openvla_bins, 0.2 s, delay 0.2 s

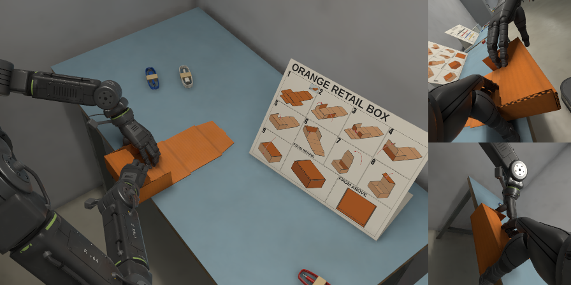R -217 114 1272, 1 39 92, 7 -92 39, 81, tips 13 -11 103, 19 95 102, 4 97 104, -11 90 102, -24 88 85. L -218 43 1372, -4 70 71, -83 -42 37, 81, tips 12 12 103, 17 -88 105, 3 -91 105, -10 -90 102, -24 -88 86. Base. Camera 1878, 0 -66 -75

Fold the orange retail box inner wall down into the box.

123 127 129 123 144 150 249 128 128 128 128 126 128 128 125 128 128 128 128 128 128 128 128 128 128 128 128 128 228 128 128 128 128 128 128 128 129 128 128 128 128 128 128 128 128 128 128
